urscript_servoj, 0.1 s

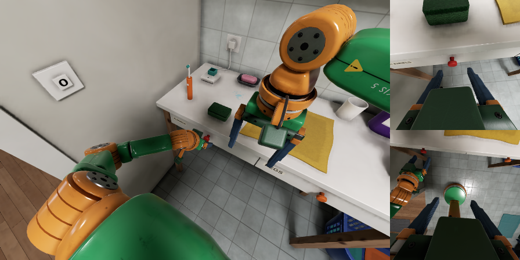R joints 121 -1 -92 74 -60 97 -104, 328 32 1055, 0 0 -100, 0 -100 0, 80. L joints 20 50 -42 110 22 -61 48, 447 216 809, 64 -2 -77, -2 -100 1, 62. Torso joints 779. Camera 117 44 1342, 53 35 -78, 55 -84 0
servoj([2.1109, -0.0100, -1.5982, 1.2862, -1.0420, 1.6881, -1.8213]) # right
rq_move(0) # right
servoj([0.3498, 0.8730, -0.7268, 1.9230, 0.3801, -1.0623, 0.8416]) # left
rq_move(59) # left
set_torso([0.779])

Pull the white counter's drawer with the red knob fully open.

servoj([2.1104, -0.0106, -1.5985, 1.2843, -1.0422, 1.6886, -1.8227]) # right
servoj([0.3697, 0.8359, -0.7400, 1.8294, 0.3723, -1.0082, 0.8096]) # left
rq_move(68) # left
